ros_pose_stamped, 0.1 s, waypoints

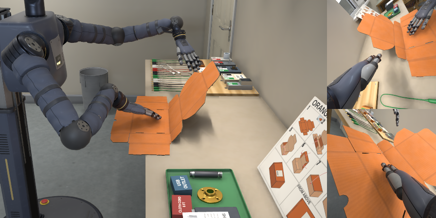R 428 -15 828, 11 6 -99, 84 53 12, 25, tips 56 104 75, 27 144 97, 5 144 111, -17 145 97, -40 123 85. L 627 346 984, -3 6 -100, -50 87 7, 30, tips 55 -104 74, 27 -143 97, 5 -153 102, -18 -145 97, -40 -123 85. Base. Camera 524 -1392 1505, 1 92 -40, 100 0 3
right_pose: {position: {x: 0.4284, y: -0.0149, z: 0.8276}, orientation: {x: 0.483, y: 0.874, z: 0.052, w: 0.033}}
right_gripper: {position: 0.0251}
right_thumb: {thumb_x: 0.0556, thumb_y: 0.1038, thumb_z: 0.0746}
right_index: {index_x: 0.0270, index_y: 0.1436, index_z: 0.0967}
right_middle: {middle_x: 0.0045, middle_y: 0.1441, middle_z: 0.1108}
right_ring: {ring_x: -0.0172, ring_y: 0.1445, ring_z: 0.0973}
right_little: {little_x: -0.0398, little_y: 0.1232, little_z: 0.0847}
left_pose: {position: {x: 0.6271, y: 0.3456, z: 0.9841}, orientation: {x: 0.257, y: -0.966, z: -0.032, w: 0.007}}
left_gripper: {position: 0.0296}
left_thumb: {thumb_x: 0.0553, thumb_y: -0.1037, thumb_z: 0.0743}
left_index: {index_x: 0.0267, index_y: -0.1435, index_z: 0.0967}
left_middle: {middle_x: 0.0046, middle_y: -0.1531, middle_z: 0.1024}
left_ring: {ring_x: -0.0176, ring_y: -0.1449, ring_z: 0.0974}
left_little: {little_x: -0.0403, little_y: -0.1226, little_z: 0.0853}
base: {forward: 0.0000, left: 0.0000, turn_left: 0.000}

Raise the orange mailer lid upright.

right_pose: {position: {x: 0.4261, y: -0.0176, z: 0.8203}, orientation: {x: 0.484, y: 0.874, z: 0.035, w: 0.022}}
right_gripper: {position: 0.0225}
right_thumb: {thumb_x: 0.0556, thumb_y: 0.1038, thumb_z: 0.0745}
right_index: {index_x: 0.0269, index_y: 0.1430, index_z: 0.0970}
right_middle: {middle_x: 0.0044, middle_y: 0.1396, middle_z: 0.1150}
right_ring: {ring_x: -0.0174, ring_y: 0.1443, ring_z: 0.0979}
right_little: {little_x: -0.0399, little_y: 0.1235, little_z: 0.0840}
left_pose: {position: {x: 0.6291, y: 0.3456, z: 0.9841}, orientation: {x: 0.254, y: -0.967, z: -0.030, w: 0.007}}
left_gripper: {position: 0.0310}
left_thumb: {thumb_x: 0.0559, thumb_y: -0.1037, thumb_z: 0.0743}
left_index: {index_x: 0.0264, index_y: -0.1437, index_z: 0.0960}
left_middle: {middle_x: 0.0046, middle_y: -0.1529, middle_z: 0.1027}
left_ring: {ring_x: -0.0173, ring_y: -0.1443, ring_z: 0.0982}
left_little: {little_x: -0.0402, little_y: -0.1234, little_z: 0.0845}
base: {forward: -0.0002, left: 0.0000, turn_left: -0.001}
